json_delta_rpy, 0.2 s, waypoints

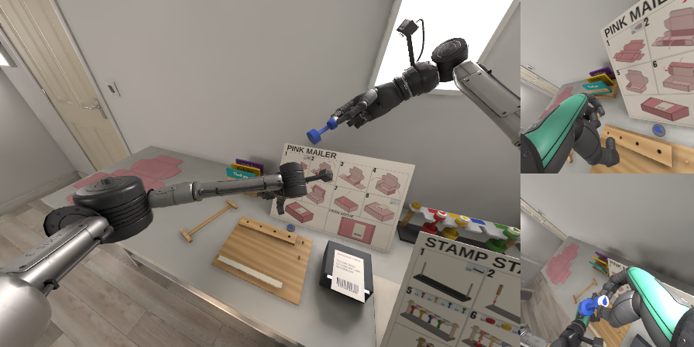R 599 -117 411, -43 75 -50, 88 22 -43, 15, tips 17 30 124, 24 59 125, 8 60 125, -10 43 56, -22 42 51. L 536 32 157, 8 4 -100, -89 -44 -9, 28, tips 16 -17 107, 16 -77 107, 6 -43 75, -10 -40 66, -21 -39 60. Base. Head 9 31. Camera 121 13 570, 80 13 -58, 15 -99 -1

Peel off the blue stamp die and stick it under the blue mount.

{"right": {"position": {"x": -0.1, "y": 0.0, "z": 0.0}, "grip": 0.00, "thumb": {"thumb_x": 1.6, "thumb_y": 19.0, "thumb_z": -6.0}, "index": {"index_x": -0.9, "index_y": -4.3, "index_z": -1.2}, "middle": {"middle_x": -3.0, "middle_y": -16.0, "middle_z": -8.7}, "ring": {"ring_x": -0.1, "ring_y": 0.3, "ring_z": -0.2}, "little": {"little_x": 0.7, "little_y": -0.8, "little_z": 0.6}}, "left": {"position": {"x": 5.3, "y": -14.0, "z": -19.2}, "rotation": {"roll": -2.0, "pitch": 3.4, "yaw": 7.5}, "thumb": {"thumb_x": -0.2, "thumb_y": 0.4, "thumb_z": 0.6}, "index": {"index_x": 0.3, "index_y": -0.2, "index_z": 0.8}, "middle": {"middle_x": 0.0, "middle_y": 0.0, "middle_z": 0.1}, "ring": {"ring_x": 0.0, "ring_y": 0.0, "ring_z": 0.1}, "little": {"little_x": 0.2, "little_y": 0.0, "little_z": 0.1}}, "base": {"forward": 0.0, "left": -0.1, "turn_left": 0.0}, "head": {"pan": -0.1, "tilt": 0.0}}
